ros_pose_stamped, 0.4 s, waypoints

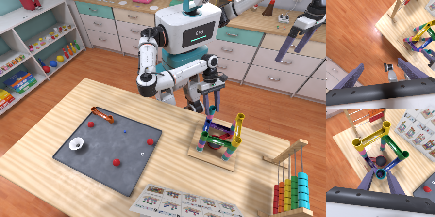R 457 -109 205, 43 -6 -90, -14 -99 0, 47. L 496 245 439, 0 0 -100, 0 -100 0, 128. Base. Camera 796 -585 899, -54 30 -78, 50 87 -2
right_pose: {position: {x: 0.4569, y: -0.1090, z: 0.2047}, orientation: {x: 0.973, y: -0.066, z: 0.222, w: 0.014}}
right_gripper: {position: 0.0471}
left_pose: {position: {x: 0.4960, y: 0.2452, z: 0.4391}, orientation: {x: 1.000, y: 0.001, z: 0.000, w: 0.001}}
left_gripper: {position: 0.1280}
base: {forward: 0.0000, left: 0.0000, turn_left: 0.000}

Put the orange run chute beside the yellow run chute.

right_pose: {position: {x: 0.4456, y: -0.1268, z: 0.2537}, orientation: {x: 0.973, y: -0.066, z: 0.219, w: 0.014}}
left_pose: {position: {x: 0.4961, y: 0.2451, z: 0.4390}, orientation: {x: 1.000, y: 0.001, z: 0.000, w: 0.001}}
base: {forward: -0.0001, left: 0.0001, turn_left: 0.001}
